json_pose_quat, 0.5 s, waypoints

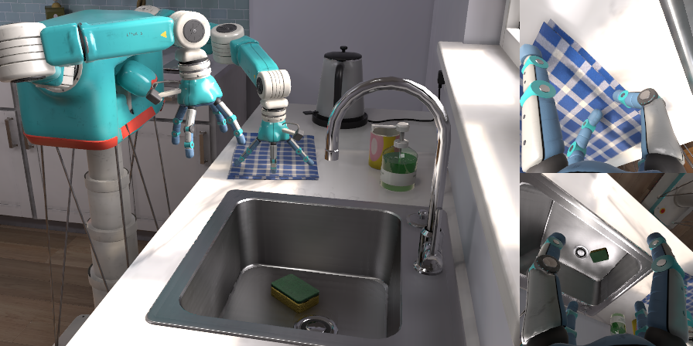R 438 -398 1116, 14 0 -99, 17 98 3, 126, tips 0 -72 123, 73 0 123, 0 73 123, -73 0 123. L 508 -72 936, 1 1 -100, 18 -98 0, 25, tips 0 21 121, 94 0 111, 0 -17 120, -94 0 111. Camera 780 -1455 1506, -20 90 -39, 98 22 0
{"right": {"position": [0.438, -0.398, 1.116], "rotation": [0.069, 0.087, 0.994, 0.008], "gripper": 0.126, "thumb": [0.000, -0.072, 0.123], "index": [0.073, 0.000, 0.123], "middle": [0.000, 0.073, 0.123], "ring": [-0.073, 0.000, 0.123]}, "left": {"position": [0.508, -0.072, 0.936], "rotation": [0.003, -0.996, -0.089, -0.007], "gripper": 0.025, "thumb": [0.000, 0.021, 0.121], "index": [0.094, 0.000, 0.111], "middle": [0.000, -0.017, 0.120], "ring": [-0.094, 0.000, 0.111]}}

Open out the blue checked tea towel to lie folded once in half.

{"right": {"thumb": [0.000, -0.073, 0.123], "ring": [-0.072, 0.000, 0.123]}, "left": {"position": [0.508, -0.071, 0.924], "gripper": 0.037, "thumb": [0.000, 0.025, 0.123], "index": [0.096, 0.000, 0.109], "middle": [0.000, -0.025, 0.123], "ring": [-0.096, 0.000, 0.108]}}
